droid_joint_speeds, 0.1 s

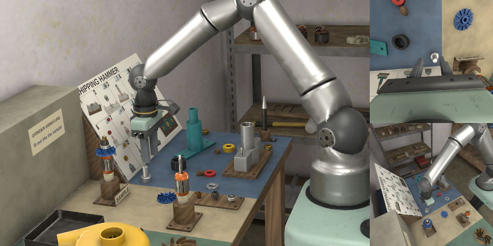R joints 31 37 32 98 -25 52 12, 570 -66 79, 0 0 -100, 0 100 0, 42. Torso joints 516. Camera -136 1357 757, 36 -86 -35, -93 -36 -7

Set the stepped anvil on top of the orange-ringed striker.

[-0.09, 0.09, -0.03, -0.11, -0.02, 0.02, 0.04, 0.62, 0.000]
